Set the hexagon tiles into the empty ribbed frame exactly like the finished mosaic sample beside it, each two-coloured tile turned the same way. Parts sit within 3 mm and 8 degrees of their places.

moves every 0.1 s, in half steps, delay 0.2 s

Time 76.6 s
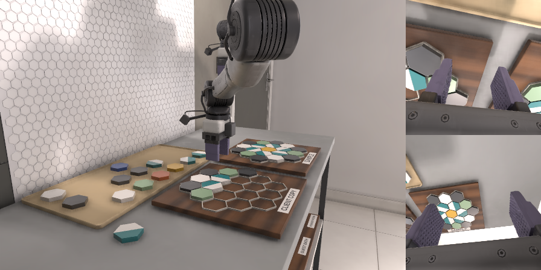C514 R524513550500600500546500589094e586458603 L508566457500600500545500589056e526486382

L427518558
L445518545e459516549
L464514529
L480510515
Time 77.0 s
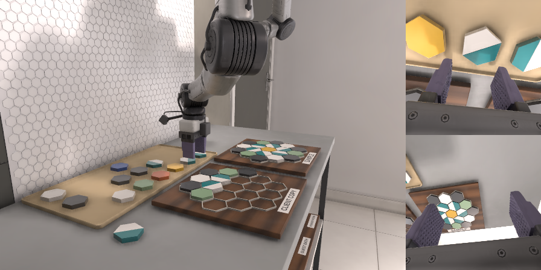C514 R524513550500600500546500589094e586458603 L492569470500600500546500589056e516492396

hold
L498500502
hold
hold
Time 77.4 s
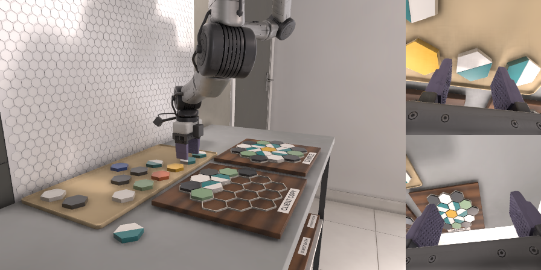C514 R524513550500600500546500589094e586458603 L488570474500600500546500589056e512494401

L500510500
L500518500500498500500
L500518502
L500512502
hold
